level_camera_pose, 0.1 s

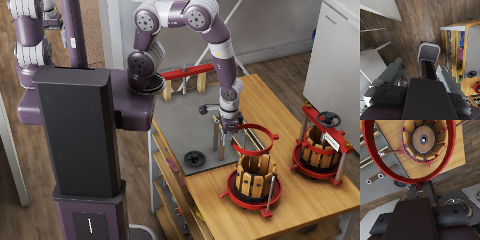R 170 1159 1278, -1 100 1, 12 1 -99, 18. L -497 1023 1692, 0 100 0, 100 0 -8, 94. Base. Camera 1408, 0 64 77, 100 -1 0
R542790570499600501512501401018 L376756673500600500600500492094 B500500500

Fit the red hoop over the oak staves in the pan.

R548797560501600500523500403000
